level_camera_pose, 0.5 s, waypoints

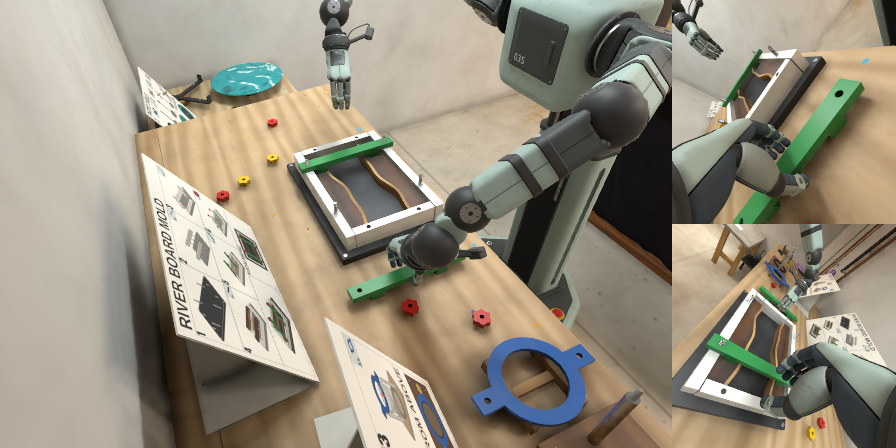R -15 509 969, 0 100 -1, 1 -1 -100, 33, tips 13 16 105, 17 62 105, 3 62 105, -10 63 103. L 99 653 536, 0 100 0, 30 0 -95, 42, tips 13 -13 105, 18 -68 106, 4 -68 106, -11 -67 102. Base. Camera 681, -5 69 72, 100 7 0
R496627492500600499501499400033t500500500i500500500m500500500r500500500 L525663384500600500530500405042t500500500i500500500m500500500r500500500 B500500500

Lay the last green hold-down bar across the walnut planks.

Rt500499500 L525664384500600500531500405030t500494500i500507500m500507500r500507500
